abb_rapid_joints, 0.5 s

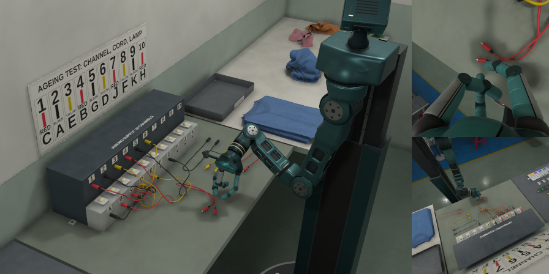R joints 93 6 114 72 -99 118, 241 -324 851, 50 -3 -87, -87 5 -50, 27, tips 0 29 106, 16 9 153, -15 9 152. Torso joints 617. Base. Camera 1479 441 2009, -70 -47 -53, -57 82 3
MoveAbsJ [92.7,5.8,114.2,72.0,-99.5,118.4], vmax, fine, tool0;
g_MoveTo 27.0;
Set_thumb [0.0,29.4,106.3];
Set_index [15.7,9.1,152.6];
Set_middle [-15.4,8.9,152.0];
Set_torso [616.9];
Set_base [0.0,0.0,0.0];

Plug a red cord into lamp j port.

MoveAbsJ [93.1,4.5,111.2,71.5,-98.3,114.1], vmax, fine, tool0;
g_MoveTo 27.3;
Set_index [15.6,9.2,152.6];
Set_middle [-15.5,8.8,151.9];
Set_base [0.1,0.0,0.0];
